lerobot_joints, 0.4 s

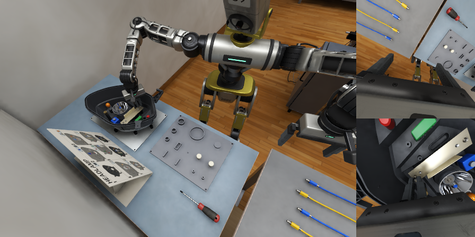R joints 61 105 -79 116 -91 71 -33, 270 -477 106, -1 0 -100, 71 -71 -1, 8. L joints 124 44 -103 86 -66 103 -138, 459 240 366, 0 0 -100, 0 -100 0, 110. Torso joints 392. Base. Camera 763 -15 836, -52 -23 -82, -32 94 -7
{"right_j1.pos": 60.6, "right_j2.pos": 104.8, "right_j3.pos": -79.3, "right_j4.pos": 116.0, "right_j5.pos": -91.0, "right_j6.pos": 71.4, "right_j7.pos": -33.1, "right_grip.pos": 7, "left_j1.pos": 124.4, "left_j2.pos": 43.9, "left_j3.pos": -103.0, "left_j4.pos": 86.4, "left_j5.pos": -66.2, "left_j6.pos": 102.7, "left_j7.pos": -137.6, "left_grip.pos": 100, "t1.pos": 392.4, "forward.pos": 0.0, "left.pos": 0.0, "turn_left.pos": 0.0}

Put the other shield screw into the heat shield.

{"right_j1.pos": 59.9, "right_j2.pos": 104.0, "right_j3.pos": -80.3, "right_j4.pos": 115.4, "right_j5.pos": -91.8, "right_j6.pos": 69.8, "right_j7.pos": -32.9, "right_grip.pos": 0, "left_j1.pos": 124.4, "left_j2.pos": 43.9, "left_j3.pos": -103.1, "left_j4.pos": 86.4, "left_j5.pos": -66.2, "left_j6.pos": 102.7, "left_j7.pos": -137.6, "left_grip.pos": 100, "t1.pos": 392.4, "forward.pos": 0.0, "left.pos": 0.0, "turn_left.pos": 0.0}
